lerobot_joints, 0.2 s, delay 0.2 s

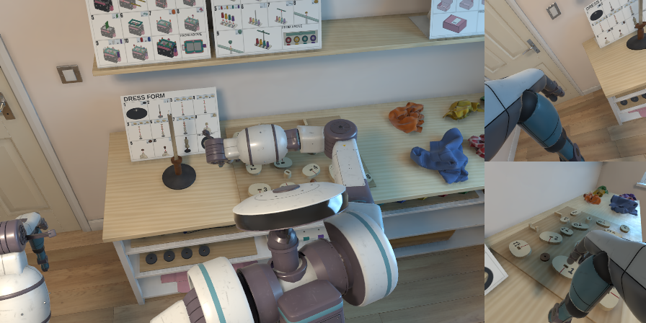R joints 115 30 -96 102 52 -111 163, 784 -125 916, 38 1 -92, 5 -100 1, 66, tips 21 -1 153, 22 116 155, 9 54 93. L joints 27 60 46 120 71 -103 7, 503 597 1106, 0 0 -100, -100 0 0, 119, tips 22 14 152, 30 -130 154, 6 -130 154. Torso joints 411. Base. Camera -305 301 2150, 63 -27 -73, -38 -92 1
{"right_j1.pos": 114.7, "right_j2.pos": 30.0, "right_j3.pos": -96.1, "right_j4.pos": 101.9, "right_j5.pos": 52.1, "right_j6.pos": -111.3, "right_j7.pos": 162.9, "right_grip.pos": 55, "right_thumb_x.pos": 21.2, "right_thumb_y.pos": -1.0, "right_thumb_z.pos": 153.3, "right_index_x.pos": 21.5, "right_index_y.pos": 115.9, "right_index_z.pos": 154.9, "right_middle_x.pos": 8.7, "right_middle_y.pos": 53.9, "right_middle_z.pos": 92.5, "left_j1.pos": 27.1, "left_j2.pos": 60.2, "left_j3.pos": 45.8, "left_j4.pos": 119.8, "left_j5.pos": 71.4, "left_j6.pos": -103.0, "left_j7.pos": 7.3, "left_grip.pos": 100, "left_thumb_x.pos": 21.5, "left_thumb_y.pos": 13.7, "left_thumb_z.pos": 151.9, "left_index_x.pos": 29.9, "left_index_y.pos": -129.7, "left_index_z.pos": 153.6, "left_middle_x.pos": 5.8, "left_middle_y.pos": -130.2, "left_middle_z.pos": 154.5, "t1.pos": 410.9, "forward.pos": 0.0, "left.pos": 0.0, "turn_left.pos": 0.0}

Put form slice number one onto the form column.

{"right_j1.pos": 112.5, "right_j2.pos": 35.7, "right_j3.pos": -96.5, "right_j4.pos": 99.9, "right_j5.pos": 54.6, "right_j6.pos": -111.6, "right_j7.pos": 163.6, "right_grip.pos": 55, "right_thumb_x.pos": 22.0, "right_thumb_y.pos": -0.1, "right_thumb_z.pos": 153.3, "right_index_x.pos": 21.6, "right_index_y.pos": 116.1, "right_index_z.pos": 154.8, "right_middle_x.pos": 8.8, "right_middle_y.pos": 53.9, "right_middle_z.pos": 92.6, "left_j1.pos": 27.2, "left_j2.pos": 60.3, "left_j3.pos": 45.8, "left_j4.pos": 119.6, "left_j5.pos": 71.5, "left_j6.pos": -103.0, "left_j7.pos": 7.2, "left_grip.pos": 100, "left_thumb_x.pos": 21.5, "left_thumb_y.pos": 13.7, "left_thumb_z.pos": 151.9, "left_index_x.pos": 29.9, "left_index_y.pos": -129.7, "left_index_z.pos": 153.6, "left_middle_x.pos": 5.8, "left_middle_y.pos": -130.2, "left_middle_z.pos": 154.5, "t1.pos": 409.6, "forward.pos": 0.0, "left.pos": 0.0, "turn_left.pos": 0.0}
